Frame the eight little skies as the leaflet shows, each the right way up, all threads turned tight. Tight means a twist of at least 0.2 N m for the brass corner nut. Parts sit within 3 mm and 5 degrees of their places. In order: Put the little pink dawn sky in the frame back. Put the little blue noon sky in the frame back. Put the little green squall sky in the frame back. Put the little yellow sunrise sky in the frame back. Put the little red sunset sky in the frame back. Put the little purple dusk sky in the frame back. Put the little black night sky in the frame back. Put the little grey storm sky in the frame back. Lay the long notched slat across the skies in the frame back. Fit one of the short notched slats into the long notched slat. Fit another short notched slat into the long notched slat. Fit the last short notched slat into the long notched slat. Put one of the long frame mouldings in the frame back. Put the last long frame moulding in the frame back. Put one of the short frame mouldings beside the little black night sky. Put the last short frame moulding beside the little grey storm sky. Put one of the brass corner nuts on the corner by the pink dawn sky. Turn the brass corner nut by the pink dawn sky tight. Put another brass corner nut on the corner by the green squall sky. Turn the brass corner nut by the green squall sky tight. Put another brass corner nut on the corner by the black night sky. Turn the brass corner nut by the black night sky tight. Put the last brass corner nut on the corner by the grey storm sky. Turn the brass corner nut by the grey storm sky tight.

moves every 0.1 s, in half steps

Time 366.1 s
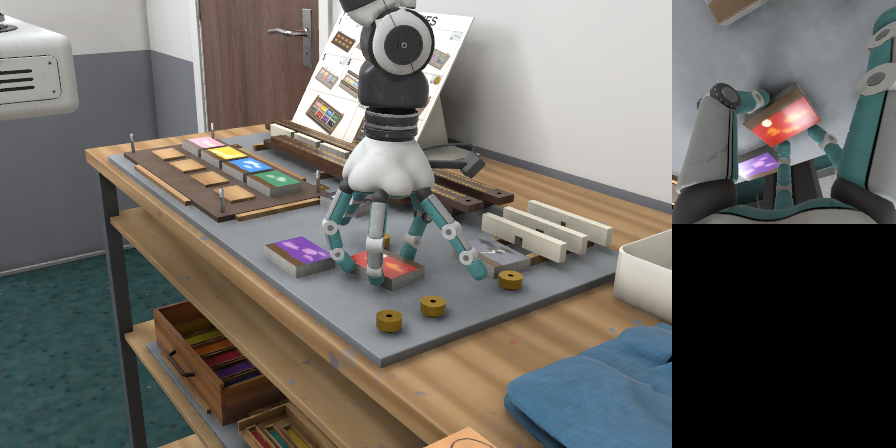C521 R515585441496600496425494434063t500460647i613464629m523532647r477532647l387463629e466434441

Rt500505500m496495500r504494500
Rt500501500m496495500r501498500
Rt500503499i499500501m498498499r502497499l501500501
Rt500505498i496501504m499498498r502496498l504501504
Ri494502505l505502505
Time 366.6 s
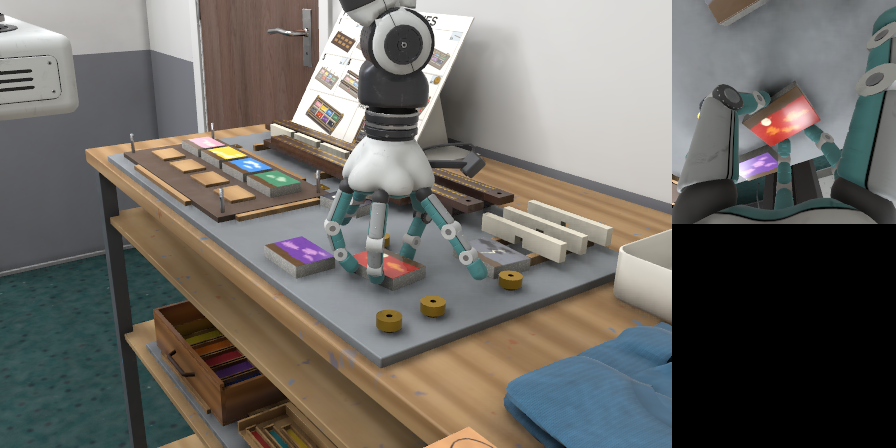C521 R515585441496600496425495434059t500461647i612464630m521530647r479530647l387463629e466434441

Ri494502505
Rt500504499r501497499l503501503
Ri495501504m500497500
hold
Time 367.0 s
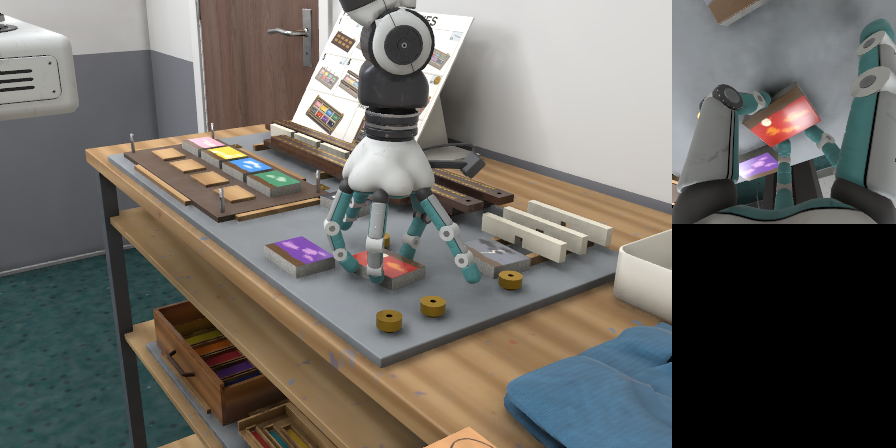C521 R515585441496600496425495435059t500461647i605466636m521530647r479530647l392465634e466434441

Rt500506498i496501503m499496499r501495498l501500501
R499492499t500509497i496501503m497494498r503493497l503501502
R497480500i495502503l505502504
R492456509500494500500t500509497i494502504r503493498l506502504
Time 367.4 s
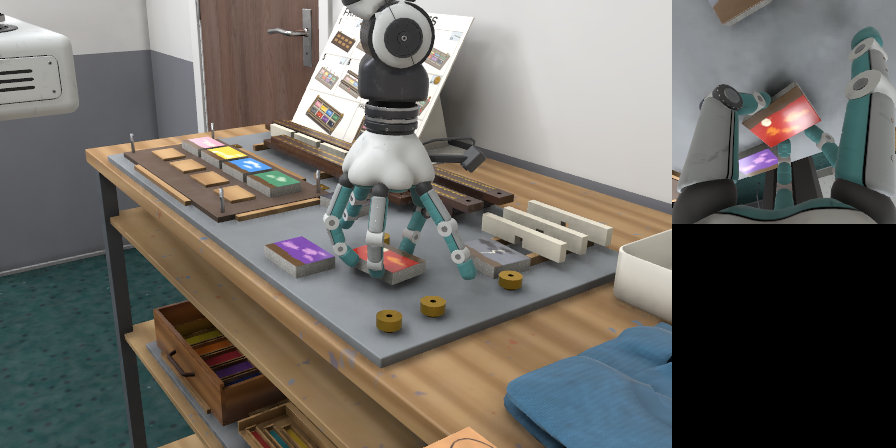C521 R515582441496600496425494434057t500461647i600467640m521529646r480529646l398467638e465433441

R483436522500488500500i494502504m498494498l503501502
R464430545500474500500i494502504r502493498
R446440567501456501500
R433462588501438501500
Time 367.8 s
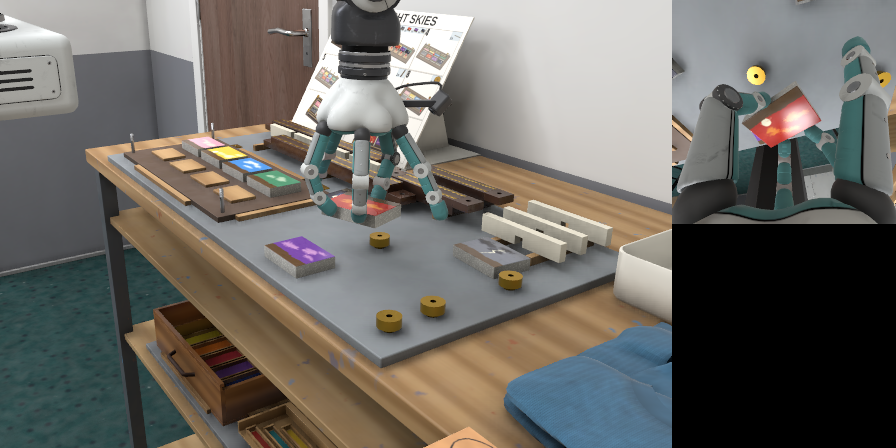C521 R507569453497600496444495417057t500461647i594469644m521529646r480529646l403469642e454423445

R426484598500426500500
R422496600500418500500
R424498598501412501500
R424498598501410501500
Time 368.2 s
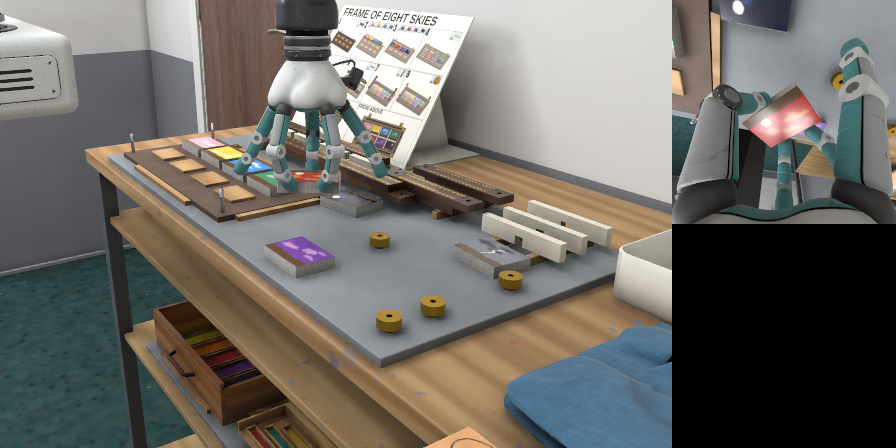C521 R491568475501600494504494400057t500461647i593470644m521529646r480529646l403469642e444418456

R424500598501410501500
R424500598501408501500m499494498l497499498
R425500600501408501500
R425498600501408501500
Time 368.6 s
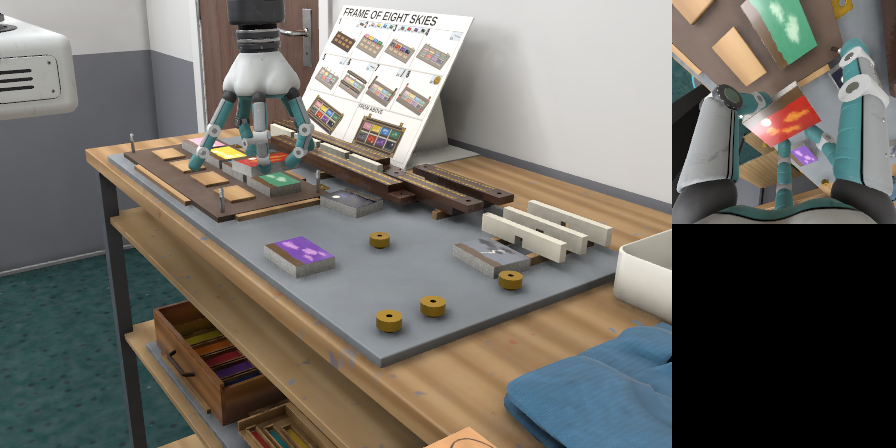C521 R475568497504600495566494425057t500461647i593470644m521529646r480529646l403468642e435416466

R425498600501408501500
R425500600501410501500
R425500600501412501500
R425498600503412503500
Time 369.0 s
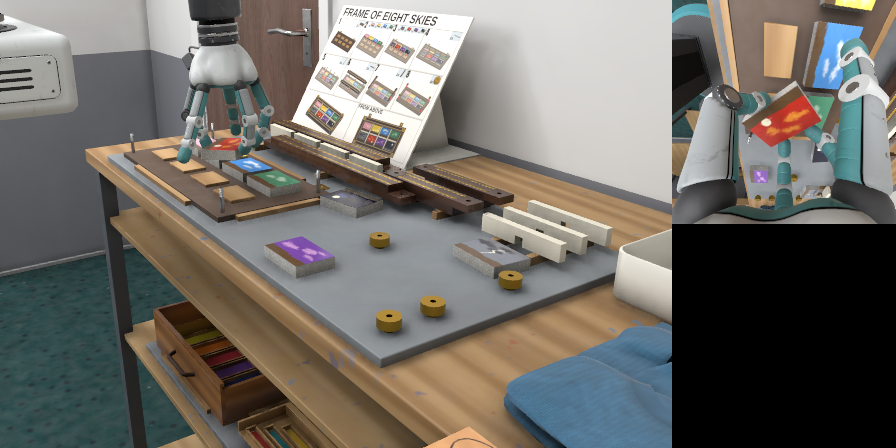C521 R458568519506600498598494483057t500461647i593470644m521529646r480529646l402468641e427417476

R426500598503414503500
R426510598501420501500m500494499r501493498
R428522597501428501500
R436538585501440501500
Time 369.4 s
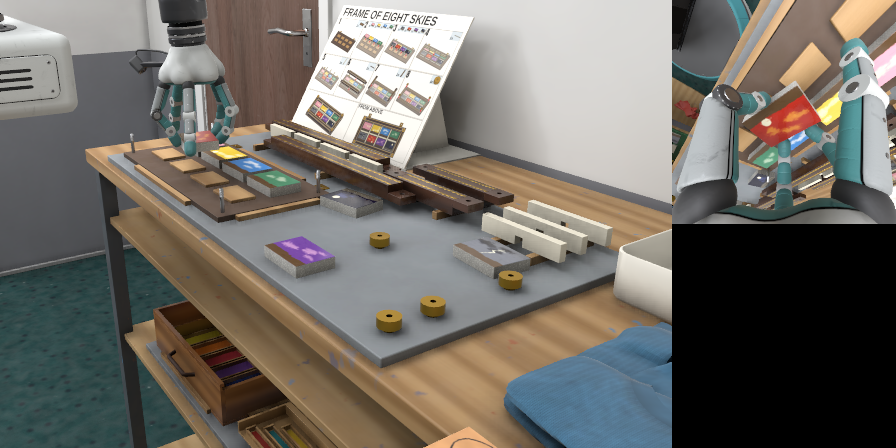C521 R443571540506600502592494539058t500461647i593470644m522529646r480529646l402468641e420421487

R449546570501456501500
R467536545501474501500
R483520522504488501500
R495508506
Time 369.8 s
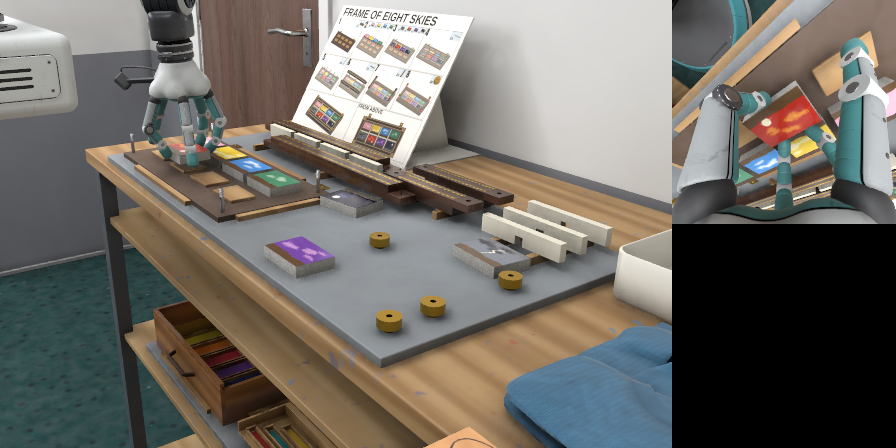C521 R436578549505600504584494555058t500461647i593470644m522529646r480529646l402468641e418428496

hold
R500498497500500500500
hold
hold
hold
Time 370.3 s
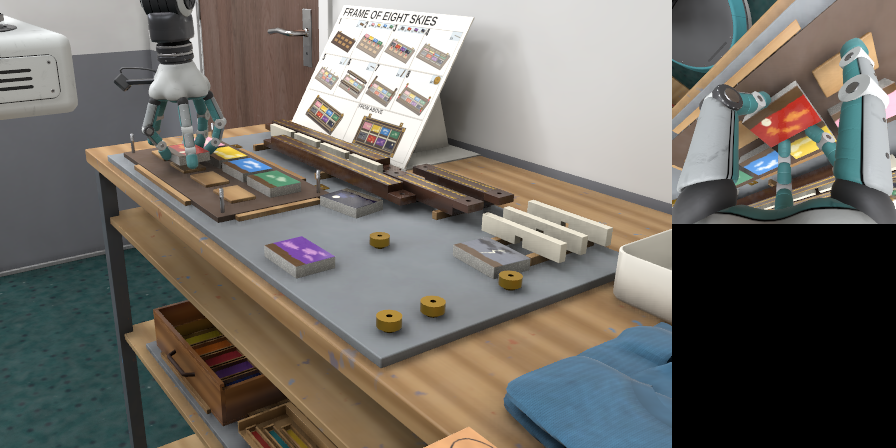C521 R436578549505600504584494555058t500461647i593470644m522529646r480529646l402468641e418428496

hold
Rr500492498
R501496496
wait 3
R500502497m500495499r500494499
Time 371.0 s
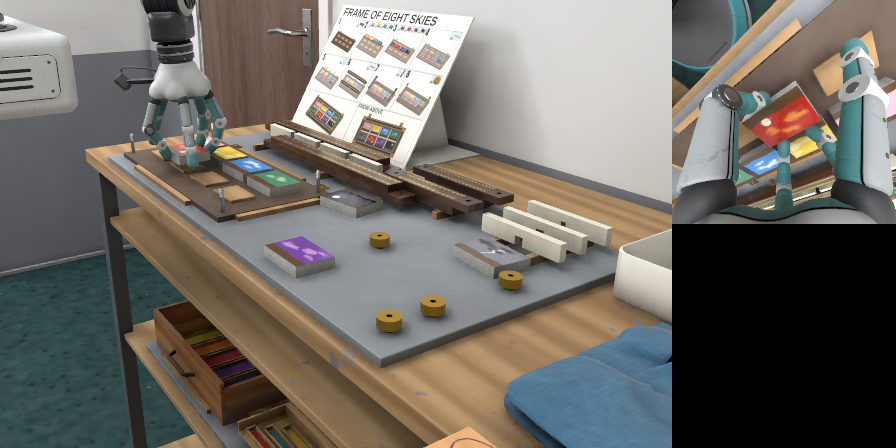C521 R437578549505600504584494555058t500461647i593470644m522529646r479529646l402468641e418428496

R501506499t500508497i501500499m501496499r499495499
R501508499t500507498i502499499l497499498
R501506499t500506498i503499498m501497499r500496499l496498497
R500506497l495498496
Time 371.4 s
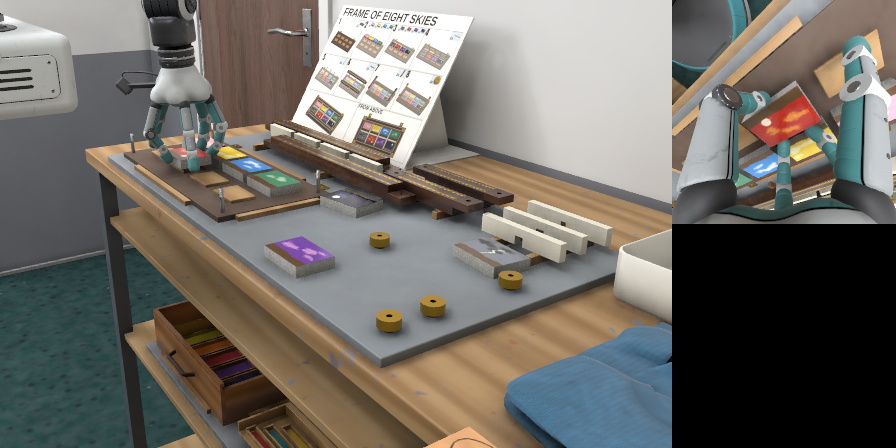C521 R437580549505600504584494555058t500461647i595469643m522529646r479529647l400467640e418429497

R500506497i503499498
R500506497i503499498m500497500l496499497
R500506497t500505499i503499498l495499496
R498504496t500503499i501500499m500499500r500498500l497499498
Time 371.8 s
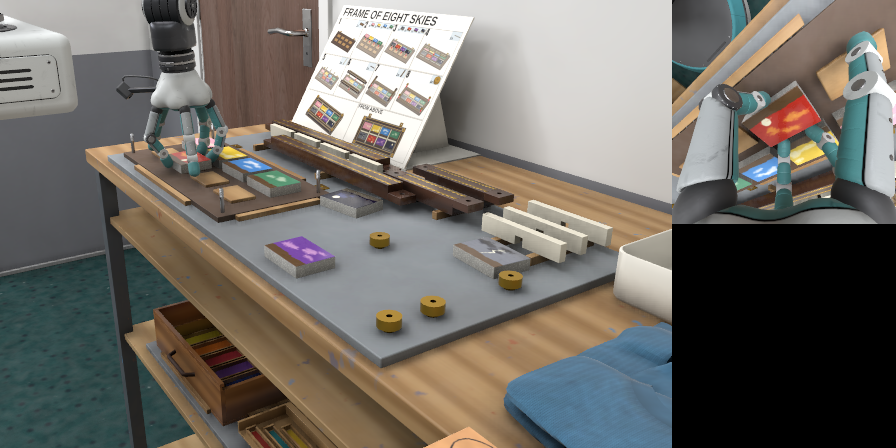C521 R437582549505600504584494555058t500461647i598468641m522529647r479529647l399467639e419431498

Rt500501500i498501501m500500499r500499500l501500500
R496498496t500499500m501501500r500501500
Rr499501500
R500494497t500499500m501501500l502501502
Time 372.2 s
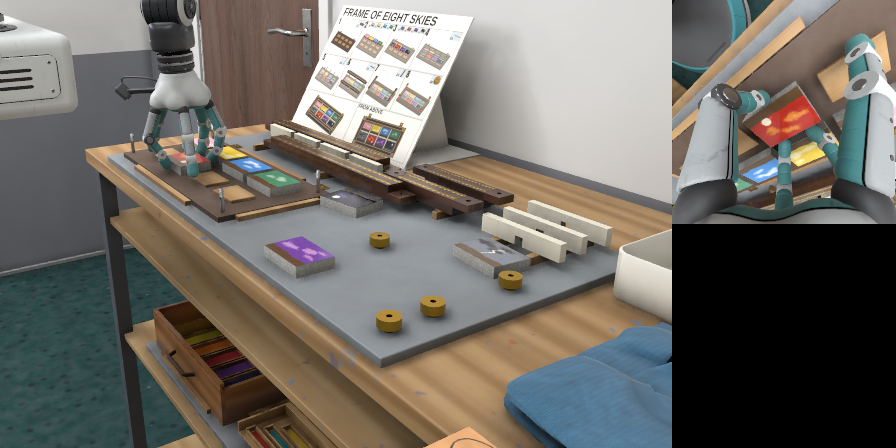C521 R436582549505600504584494555061t500460647i596469642m522531646r479531647l401467640e418431499

R500490497t500499500m502501500r498501500l501500501
R500488497t500499500l502501502
R500488497i502499499m501501500l498499499
R500490497i509497494m501501500r498502500l491497493
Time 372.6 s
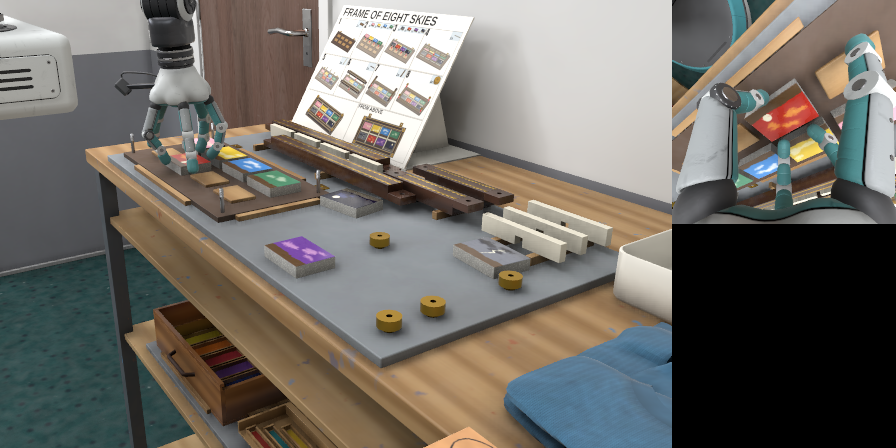C521 R437580549505600504584494555064t500458647i597469641m524531646r477531647l402468641e418429497

Rt500501500i512496492m500501500l492498494
Ri512496491m500501500l489497491
Ri509497493m500501500
Ri505498495l493498494
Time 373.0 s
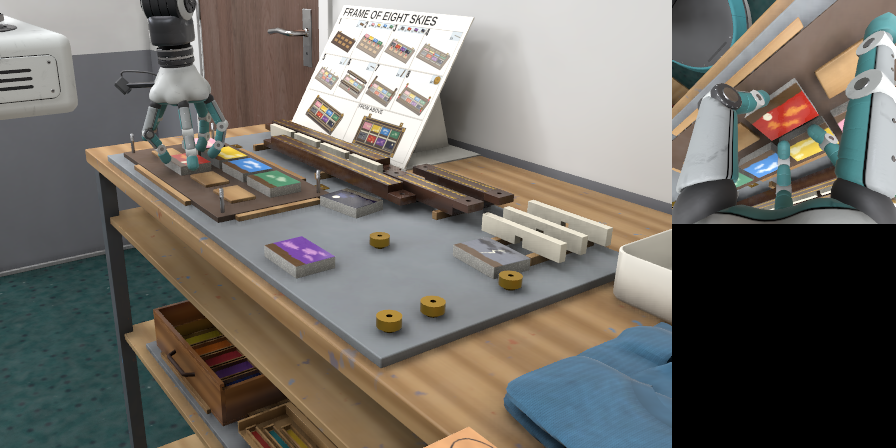C521 R437580549505600504584494555065t500459647i610464632m524532646r476533647l394466635e418429497

R501492493
R505482486
R517466467t500497500m502503500r499502500
R534452439500502500500i501500499
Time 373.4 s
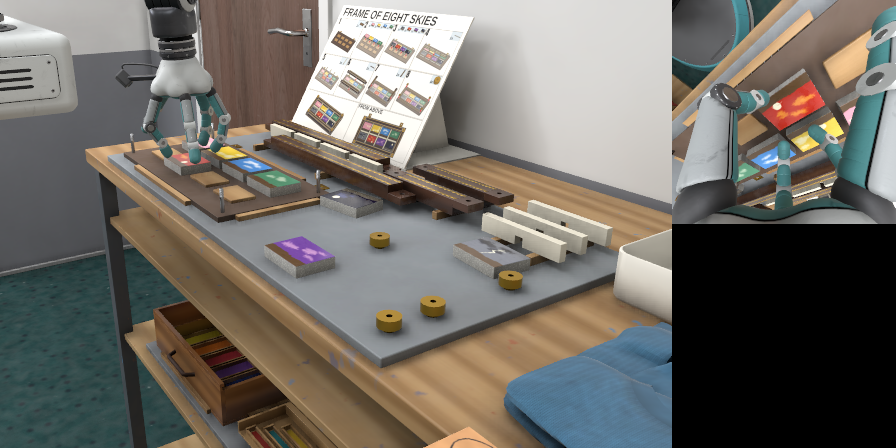C521 R439575544505600504584494555068t500458647i612463629m525534647r475534647l393466635e418426493

R548454411t500497500
R558472393500498500500
R561488385500494500500
R564496382499492499500
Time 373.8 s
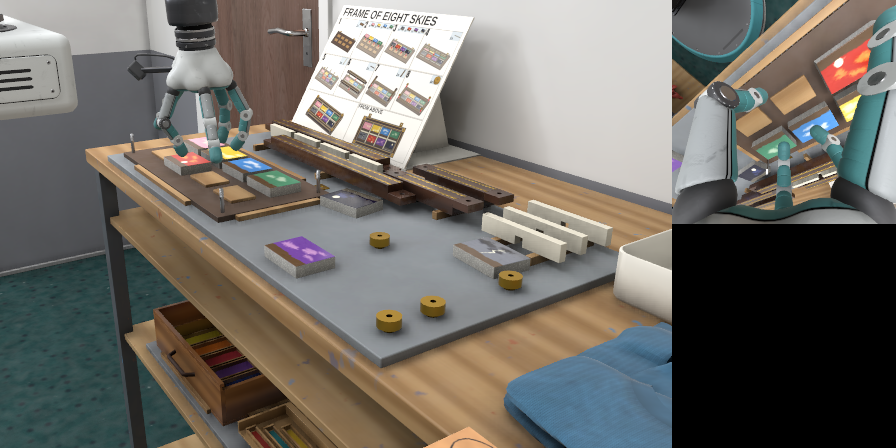C521 R452570521504600504582494556071t500456647i613463629m526535647r475535647l393466635e423418479

R564498382499492499500
R564498382499492499500
R567498382497492500500
R567500382497494500500
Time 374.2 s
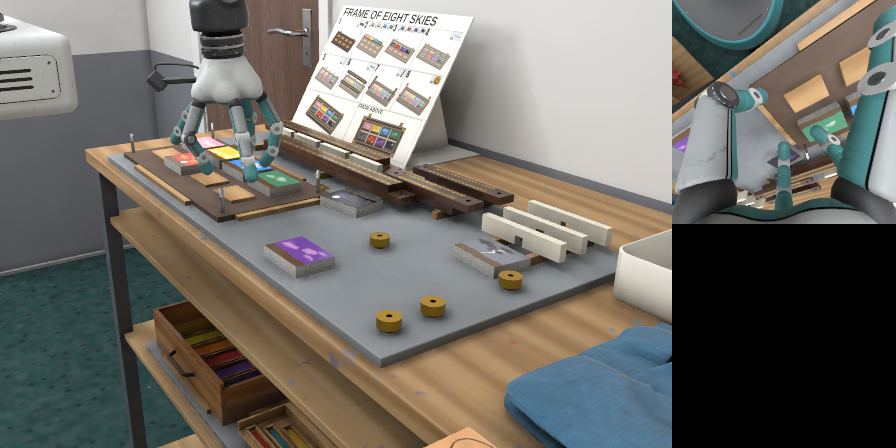C521 R466570496504600504579495561071t500456647i613463629m526535647r475535647l393466635e430415467

R566500381499496499500
R564500382
R566502381
R567508382499504499500
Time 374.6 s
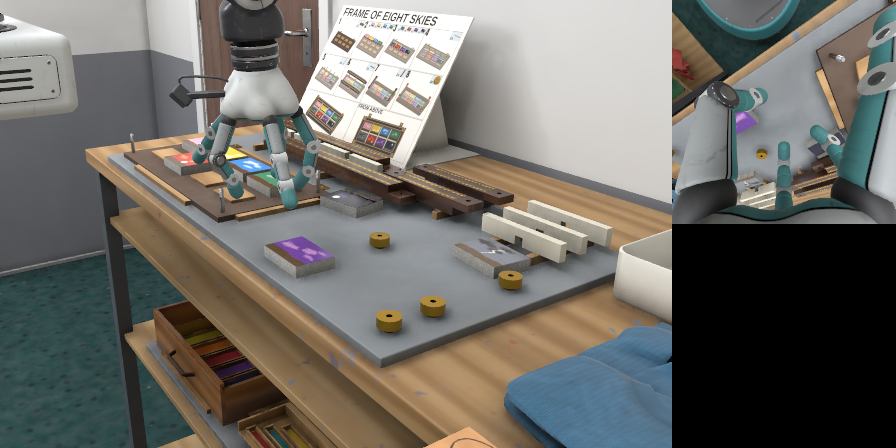C521 R480570471504600504578494562071t500456647i613463629m526536647r475535647l393466635e438414455

R563522390499510499500
R555540401497512500500
R541542426497510500500
R524532456499508499500
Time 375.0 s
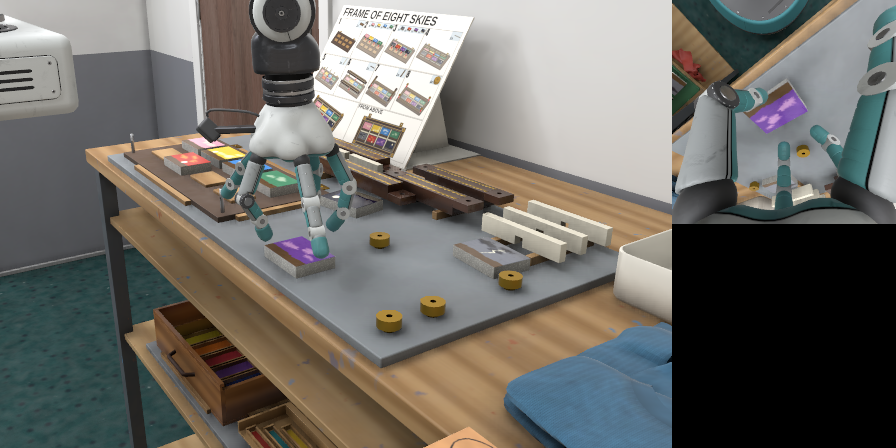C521 R490578452504600504583495556071t500456647i613463629m526536647r475535647l393466635e449420445

R510518480
hold
hold
hold
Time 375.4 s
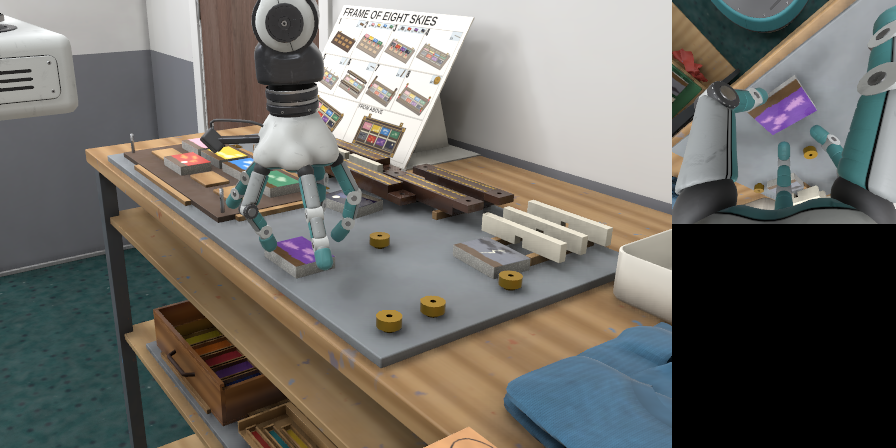C521 R491579451505600503583495555071t500456647i613463629m526536647r475535647l393466635e452422444

hold
hold
R499500501
hold
hold
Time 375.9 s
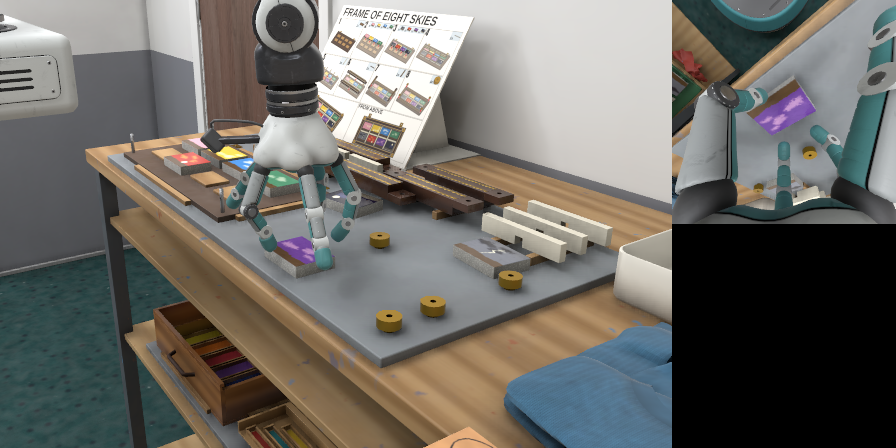C521 R491579451505600503583495555071t500456647i613463629m526536647r475535647l393466635e452422445

hold
R497502497
R497506497
R497508497500502500500
R499510499
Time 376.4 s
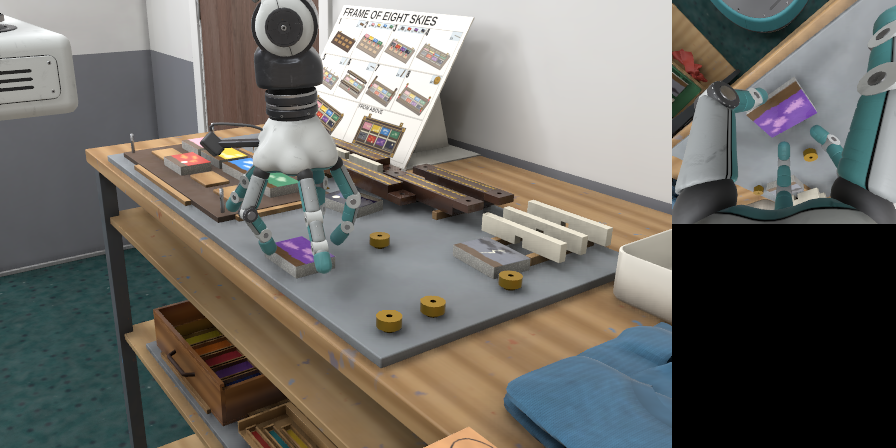C521 R491581451504600503584495555071t500456647i613463629m526536647r475535647l393466635e453422445

R499510499
R499510499
R499510499
R499510499
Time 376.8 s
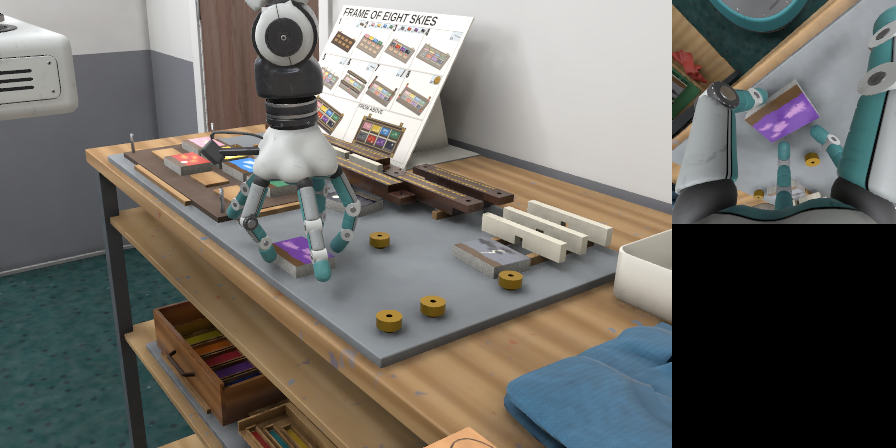C521 R491583451505600503584495555071t500456647i613463629m526536647r475535647l393466635e455424445

R499510499
R499508499
hold
hold
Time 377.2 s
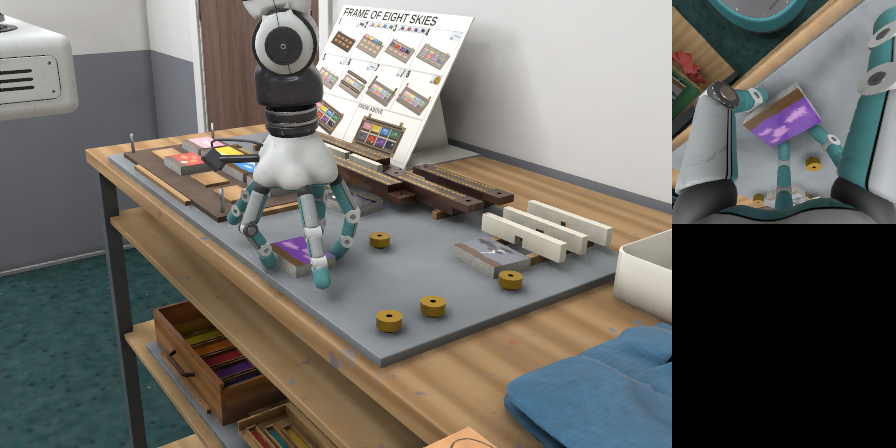C521 R491585451505600503584495554071t500456647i613463629m526536647r475535647l393466635e457426445

Rt500502500m499499500r502498500l494498494
Rt500506500m497496500r504495500
hold
Rt500506500m497496500r504495500
Rt500506500m497496500r504495499
Rt500501499m497496500r500499499
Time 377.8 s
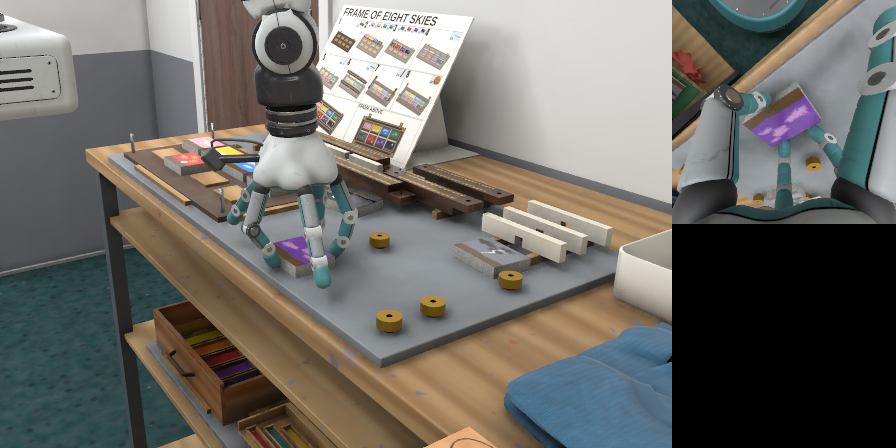C521 R491585451505600503584495554060t500462648i613463629m523531647r479531647l392465633e457426445

Rt500503499m499499500r501497499
Rt500505498i497501503m499498499r502495498l498499498
Ri496501504l499499499
Ri495502505l501500500
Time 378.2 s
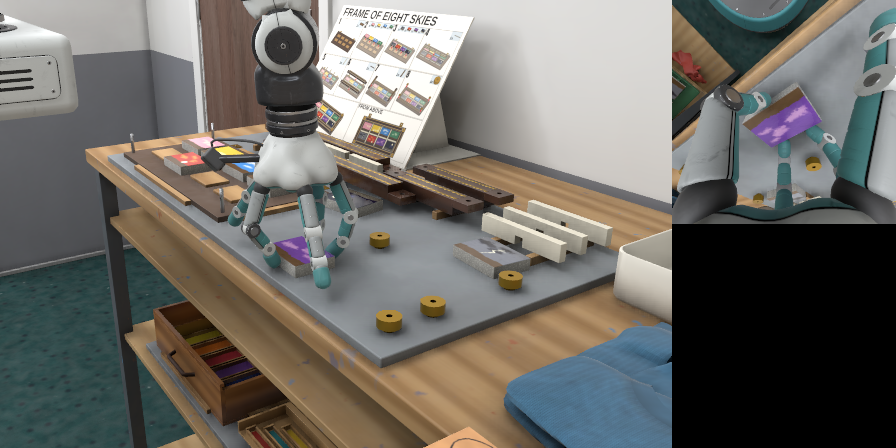C521 R491585451505600503584495554060t500462647i610464631m522531647r478530647l393465634e457426445

Ri494502505
hold
hold
R496492504t500507498i497501502m499497499r503495499l497499498
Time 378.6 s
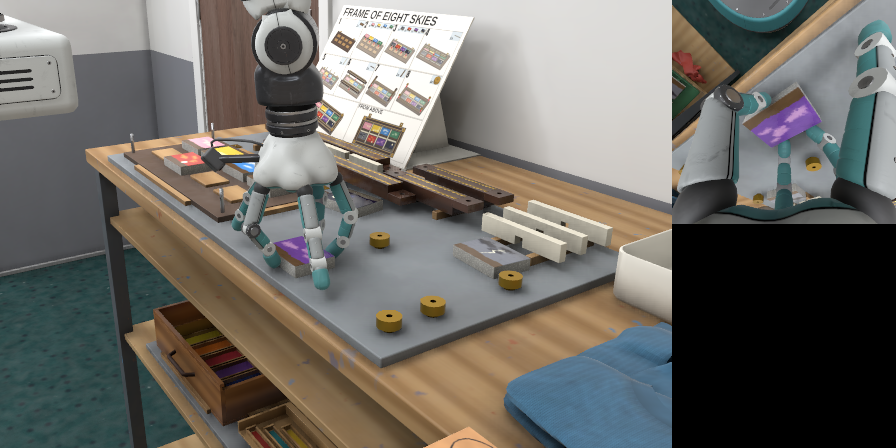C521 R491585451505600503584495554060t500462647i605466636m522531646r478530647l397466637e457426445

R489480515500498500500t500509497i494502504m497495498r504493498l499500499
R478456539500494500500t500510497i494502504m497494498l501500501
R465438562500492500500i494502504r504492497l503501502
R451434586500492500500i493502504l505502504
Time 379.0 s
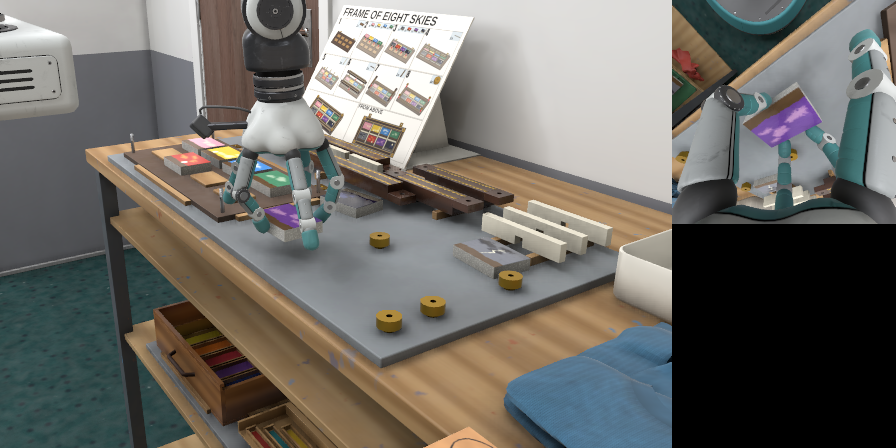C521 R485575461505600503581495558058t500463647i599468640m522531646r479530647l397467638e448419449

R444442600500494500500i493502504
R441462606501498501500i493502504r503492498l504501503
R441482609501502501500i494502503l501500500
R441494609501506501500
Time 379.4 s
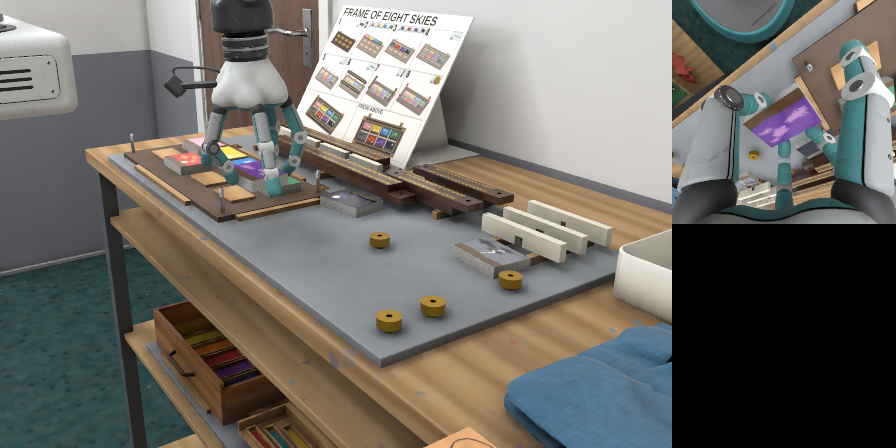C521 R473568485505600502581495558058t500463647i591470644m522531646r479530647l402468641e434414458

R441498609501506501500
R440500607501508501500
R440502607503508500500
R441512606
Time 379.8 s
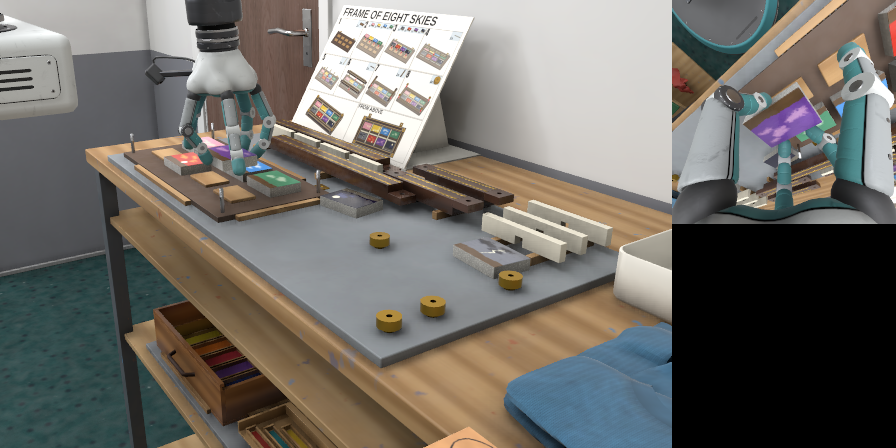C521 R460569509505600502584494554058t500463647i590471645m522531646r479530647l405469643e428415470

R444524606
R450538593
R459544574501498501500
R474536546501496501500
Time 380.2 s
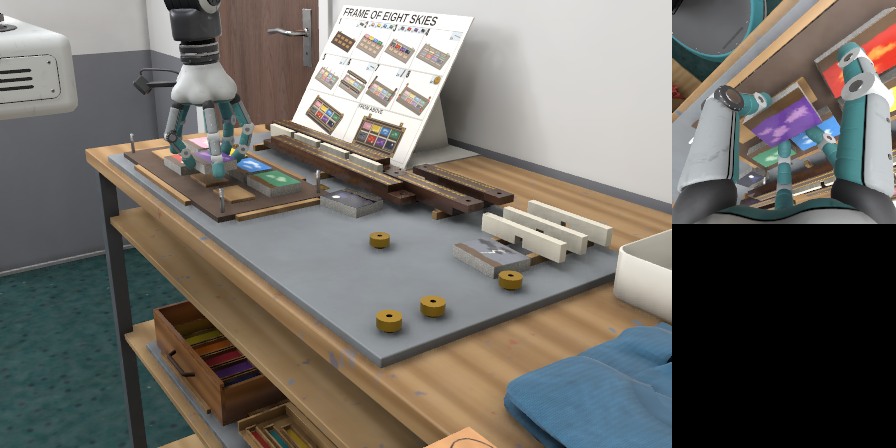C521 R450577527505600502583495555058t500463647i590471645m522531646r479530647l405469643e426422485

R487522523
R495508506
Rm499494499
hold
hold
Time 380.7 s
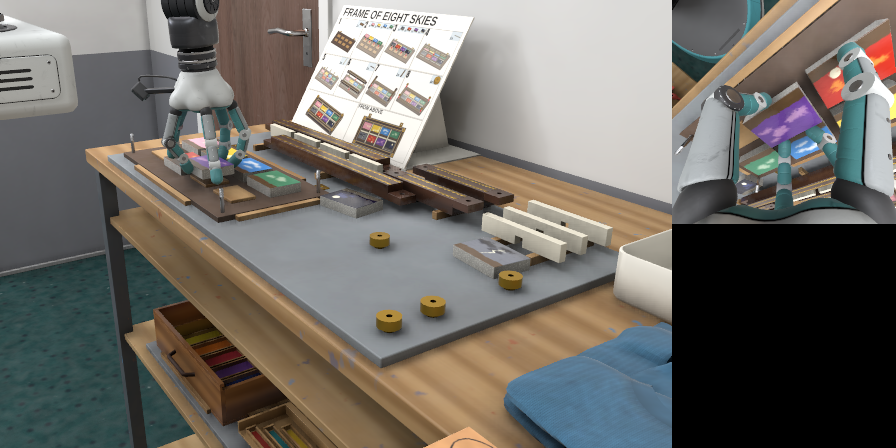C521 R449579529505600503583495556059t500463647i590471645m522530646r479530647l405469643e426424488

hold
hold
R501498496
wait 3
R500500497t500508497r501493498
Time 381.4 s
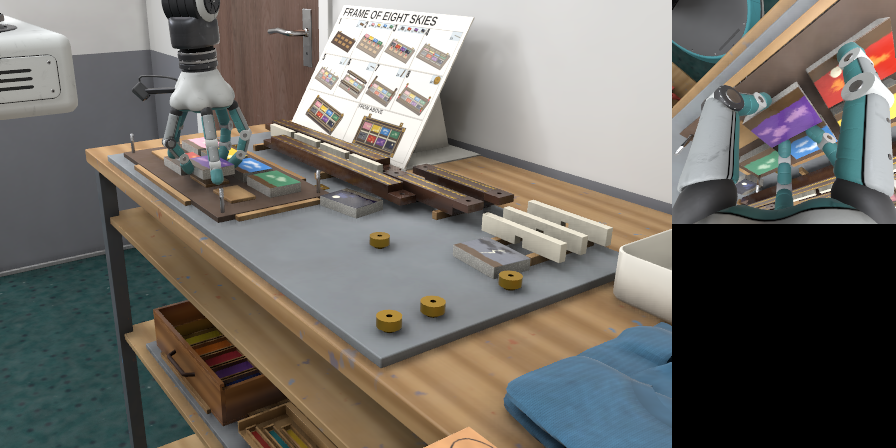C521 R450579529505600503583495555059t500463647i590471645m522530646r479530647l405469643e426424488

R500504497t500507498i501500500m499496499
R500508497t500506498i502499499r501494499l494498496
R500510500i504499498m500497499r501495499l493498495
R500510500t500506498i505498497r500495499l492498495
